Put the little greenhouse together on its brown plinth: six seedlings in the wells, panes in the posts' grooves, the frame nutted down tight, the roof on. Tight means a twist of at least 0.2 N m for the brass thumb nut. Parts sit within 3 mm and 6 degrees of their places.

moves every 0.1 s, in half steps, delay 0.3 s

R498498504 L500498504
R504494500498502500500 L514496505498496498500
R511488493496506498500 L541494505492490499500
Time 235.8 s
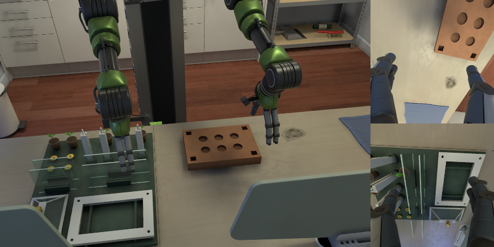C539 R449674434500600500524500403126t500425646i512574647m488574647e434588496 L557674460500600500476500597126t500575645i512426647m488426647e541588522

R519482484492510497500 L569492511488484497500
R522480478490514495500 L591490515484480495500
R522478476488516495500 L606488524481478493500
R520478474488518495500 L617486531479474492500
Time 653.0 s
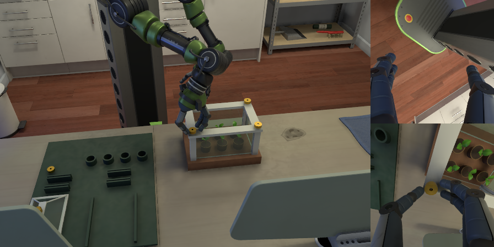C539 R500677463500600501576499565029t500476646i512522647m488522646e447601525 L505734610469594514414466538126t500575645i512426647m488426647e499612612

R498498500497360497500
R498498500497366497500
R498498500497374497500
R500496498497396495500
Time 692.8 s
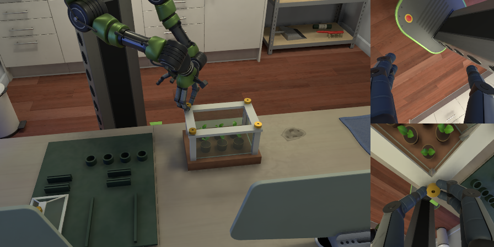C539 R497678498499600499426499432015t500483645i512515646m488516646e412606531 L475734607469594513414466537126t500575645i512426647m488426647e470612610

R497500505500616498500
R497500505499610496500
R499500504499578496500
hold
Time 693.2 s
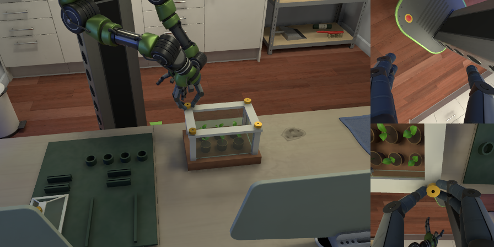C539 R497678498499600500400499494015t500483645i512515646m488515646e404609537 L475734607469594513414466537126t500575645i512426647m488426647e470612610

hold
hold
hold
hold
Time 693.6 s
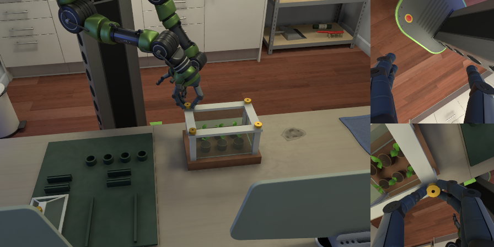C539 R497678498501600500404501528015t500483645i512515646m488515646e402610539 L475734607469594513414466537126t500575645i512426647m488426647e470612610

R499500502500496500500t500504499i500497499m500496499
R497500503500490502500t500499500i500499500m500499500
R497496503500478502500t500498500i500502500m500502500
R499492502500462500500t500498500i500503500m500503500
R498494500500432500500t500497500i500504500m500505500
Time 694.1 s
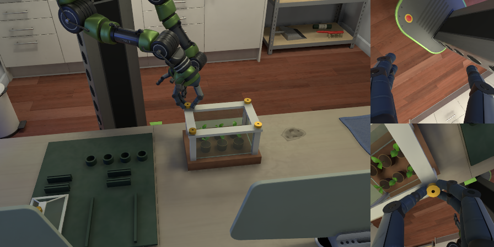C539 R497678498501600500404501527016t500483645i512516646m488516646e402610539 L475734607469594513414466537126t500575645i512426647m488426647e470612610

R498494500500402500500
R498496500500378500500i500502500
R500498500502366500500
R502498500501362498500i500501500
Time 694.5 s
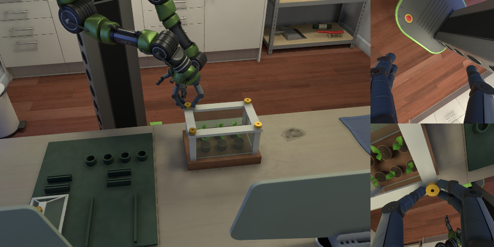C539 R496678498499600500400499499023t500479645i512518646m488519646e404609537 L475734607469594513414466537126t500575645i512426647m488426647e470612610

R502496500502360500500i500502500m500501500
R500496502502358500500t500499500
R500496502502358501500i500502500m500502500
R499498502502358501500
